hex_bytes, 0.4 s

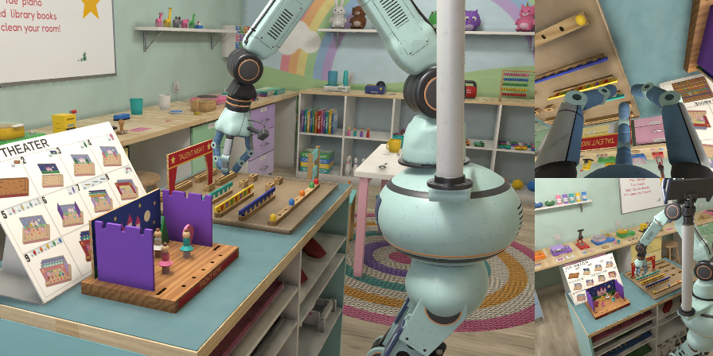R -91 315 1328, -16 98 12, -92 -10 -37, 25, tips 0 -21 147, 18 10 146, -17 11 147. Base. Camera 476, 1 25 97, 100 -2 0

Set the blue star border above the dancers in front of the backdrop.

62C5E19188D5890B6AD2E800800800800800800800800800800800800
